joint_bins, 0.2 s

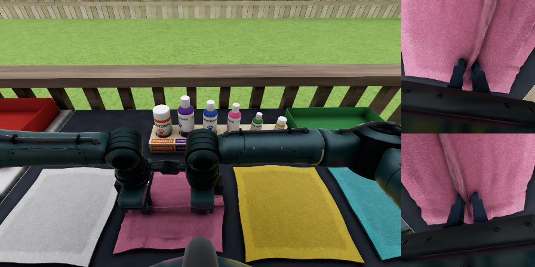R joints 74 18 -92 108 73 -88 1, 357 -4 16, 0 0 -100, 100 -1 0, 16. L joints 82 43 -100 121 76 -79 -11, 357 137 16, 0 0 -100, -100 1 0, 16. Torso joints 347. Base. Head 0 42. Camera 112 0 482, 74 0 -67, 0 -100 0

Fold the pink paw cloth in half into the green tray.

128 127 128 128 128 127 128 23 128 127 128 127 128 127 128 24 128 128 128 128 128 128
